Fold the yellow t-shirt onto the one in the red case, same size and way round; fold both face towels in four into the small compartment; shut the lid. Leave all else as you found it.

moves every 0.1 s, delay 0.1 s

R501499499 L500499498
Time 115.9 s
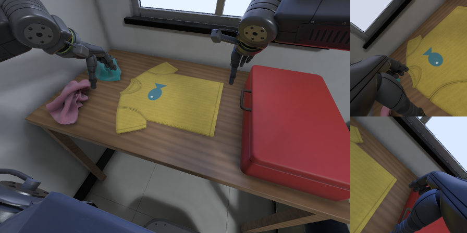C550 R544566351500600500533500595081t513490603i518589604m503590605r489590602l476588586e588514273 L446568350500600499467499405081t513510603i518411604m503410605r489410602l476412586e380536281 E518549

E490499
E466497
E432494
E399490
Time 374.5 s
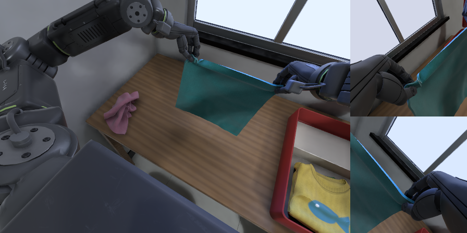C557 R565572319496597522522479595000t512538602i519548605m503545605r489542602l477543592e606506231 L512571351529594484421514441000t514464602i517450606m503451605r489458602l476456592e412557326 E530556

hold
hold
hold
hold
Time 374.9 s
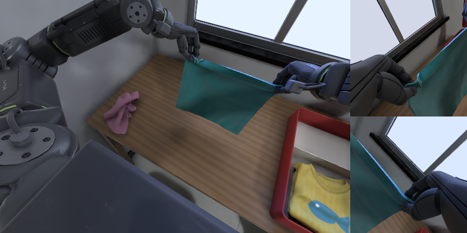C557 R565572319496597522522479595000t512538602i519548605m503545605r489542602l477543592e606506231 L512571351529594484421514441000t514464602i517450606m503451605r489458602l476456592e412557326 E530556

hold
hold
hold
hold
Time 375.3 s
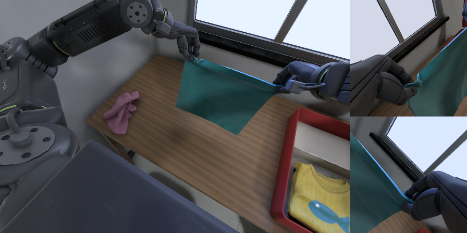C557 R565572319496597522522479595000t512538602i519548605m503545605r489542602l477543592e606506231 L512571351529594484421514441000t514464602i517450606m503451605r489458602l476456592e412557326 E530556

hold
hold
hold
hold
hold
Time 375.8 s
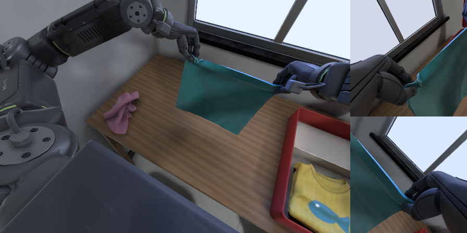C557 R565572319496597522522479595000t512538602i519548605m503545605r489542602l477543592e606506231 L512571351529594484421514441000t514464602i517450606m503451605r489458602l476456592e412557326 E530556

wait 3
R500507498500499500500 L498509498
R499517496 L497519497500501500500
R499532495500498500500 L496534495500502500500
R500541498500497499500 L498543497
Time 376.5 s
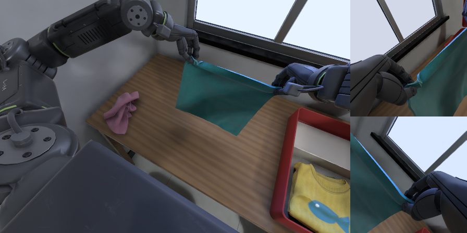C556 R565574318495597522521479596000t512538602i519548605m503545605r489542602l477543592e606507231 L512574350529594483421514441000t514464602i517450606m503451605r489458602l476456592e411558325 E530556

R507542510501497499500e512536519 L505544509502502500500
R515537523e510537520 L512538523503502499500
R521534532502500500500e507534520 L518534533504502499500
R523533536502500500500 L519534536504502499500
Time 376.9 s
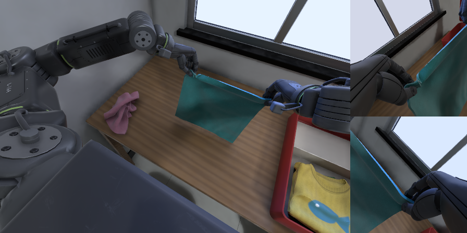C556 R566587321496597522518479596000t513538602i519548605m503545605r489542602l477543592e610518237 L514587353529594483419515443000t514464602i517450606m503452605r489458602l477456592e411562325 E530556

R522535535503500499500 L519535536
R521535534503500499500 L518536535503501500500
R521537532503500499500 L518537534503501500500t501483492
R521537532503500499500e495532522 L518538533504501500500
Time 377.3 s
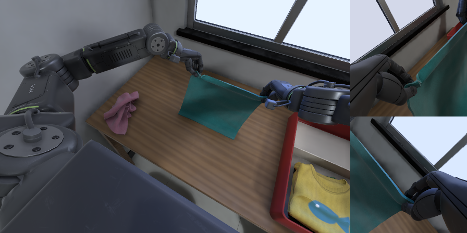C557 R574599333496597524518477596000t513538602i519548605m503545605r489542602l477543592e611528244 L521599365530594485418517446000t514463602i517450606m503452605r489458602l476456592e420569328 E530556

R521538533503500499500e493534522 L518538533504501500500
R521536532e491534522 L517537533504501500500l500501500
R518531527503501500500e491531519 L514532528
R514523520 L510525522503500500500
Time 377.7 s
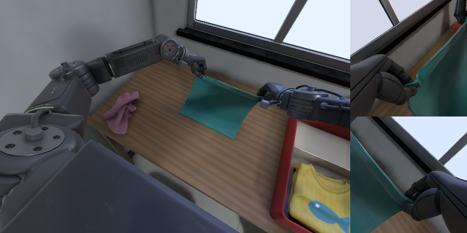C557 R580612345496596526517475595000t513538602i519548605m503545605r489542602l477543592e609539252 L528612376530594487417519448000t514463602i517450606m503452605r489458602l476456592e432576331 E530556

R509514511 L505515512
R504506504501500499500
hold
L498501500t501483492
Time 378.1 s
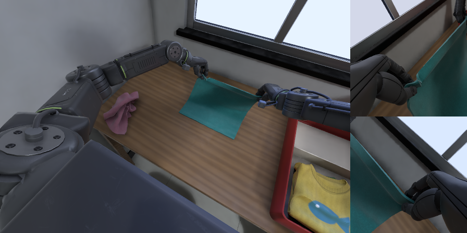C557 R584618350496596528518473595000t513538602i519548605m503545605r489542602l477543592e607545255 L531618382530594488416520449000t514463602i517450606m503451606r489458602l476457592e438579331 E530556

hold
hold
R498503495502500499500 L495504495502501500500m501507497
R494507490503499498500 L491508490504501499500
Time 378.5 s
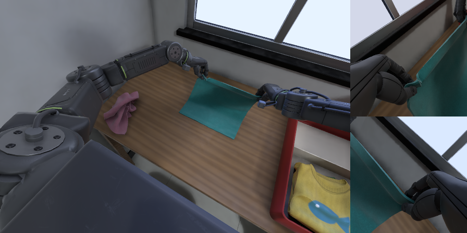C557 R584618350496596528518473595000t513538602i519548605m503545605r489542602l477543592e607545255 L531618382531595488417521449000t514463602i517449606m503451606r489458602l476457592e438579331 E530556

R488513482505499497500 L485513482507502498500r500501500
R483518476507499496500 L480518477509503497500
R480521473509499496500 L478521474510504496500
R480523472509499496500e506536485 L477524473511504495500e469505484
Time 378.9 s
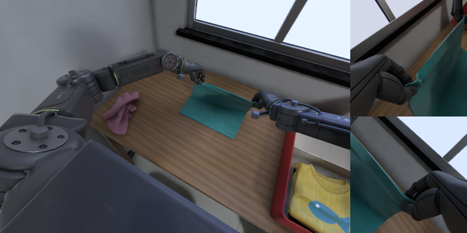C557 R579623345500594534516467593000t513538602i519548605m503545605r489542602l477543592e609551252 L526623377533594495416527453000t515463602i517449606m504452606r489458602l476457592e431580329 E530556

R481524473509499496500e503536486 L478525474511503495500
R481526474509499496500e501534487 L479526475511502495500
R483527475509499496500e498536488 L480527476510502495500m500507496
R484527477509499496500e496533490 L482526477509502495500
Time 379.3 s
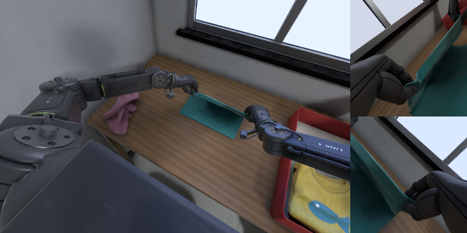C557 R572631336504590544513456589000t513538602i519548605m503545605r489542602l477543592e611564247 L520631369539592506416538460000t515463602i517449606m504451606r489459602l477457592e421582323 E530556

R487526480508499497500 L484526480509502495500i500518493
R488525482508498498500 L487525482508501495500
R490525485507498499500 L489525485508500495500
R492524486506499499500 L491524487507500496500
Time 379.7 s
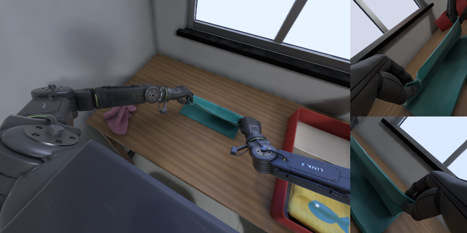C557 R568640330506585552510447585000t513538602i519548605m503545605r489542602l477543592e610574243 L515640363545588513418547466000t515463602i517449606m503452606r489459602l477457592e416584318 E530556

R494521489505499499500 L491521489506500497500
R496516491e495513498 L493516492505500497500
R498510494 L495509495t500483492
R499505497501500500500 L497504498
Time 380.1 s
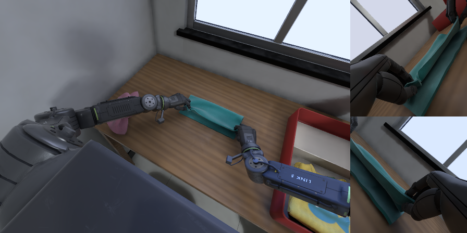C556 R565646327506582557508443582000t513538602i519548605m503545605r489542602l477543592e608582241 L513647360549585519421553470000t515463602i517449606m503452606r489459602l477457592e414596308 E530556

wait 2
R501500498
hold
Rt502512495i499490497m501496498r500501500l500501500 Lt499488495i500515495m500506497r500499500l500499500
R501500499t501500500i499496499m500501500r500506500l500504500 Lt498500500i500507498m500502499r500494500l500496500
